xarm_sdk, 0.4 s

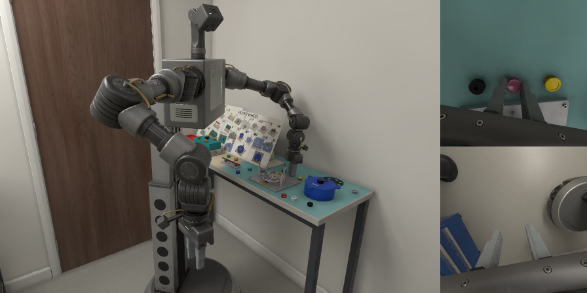R 242 -628 105, -1 0 -100, -74 68 1, 39. L 495 274 21, 0 0 -100, 52 -86 0, 24. Base. Camera 460 -1255 639, -23 93 -30, 97 24 1
right.set_servo_cartesian([242.2, -627.8, 104.6, 179.6, -0.1, -132.6])
right.set_gripper_position(299)
left.set_servo_cartesian([494.7, 274.0, 20.7, -180.0, 0.3, 31.1])
left.set_gripper_position(182)
base.move(0.0, 0.0, 0.0)

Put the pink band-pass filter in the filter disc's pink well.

right.set_servo_cartesian([242.2, -627.9, 104.5, 179.7, -0.1, -132.6])
left.set_servo_cartesian([491.3, 269.4, 92.7, -180.1, 0.1, 24.3])
left.set_gripper_position(106)
base.move(-0.1, 0.0, 0.0)
